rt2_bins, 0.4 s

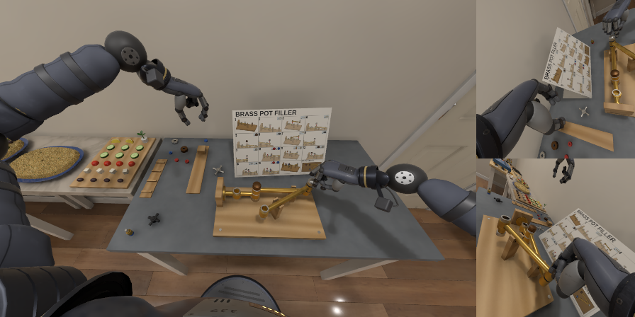R 471 -198 145, 9 33 -94, 49 81 33, 0, tips 21 43 81, 19 40 122, 6 43 74, -10 40 66, -22 39 60. L 540 218 322, 0 0 -100, -71 71 0, 34, tips 15 -22 124, 24 -71 125, 6 -71 126, -10 -41 65, -21 -39 59. Base. Camera 128 9 611, 67 11 -73, 16 -99 0

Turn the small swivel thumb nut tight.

0 141 135 128 128 128 128 255 128 128 128 128 128 128 128 128 128 128 128 128 128 128 128 128 128 128 128 128 128 166 128 128 128 128 128 128 128 128 128 128 128 128 128 128 128 128 128 128
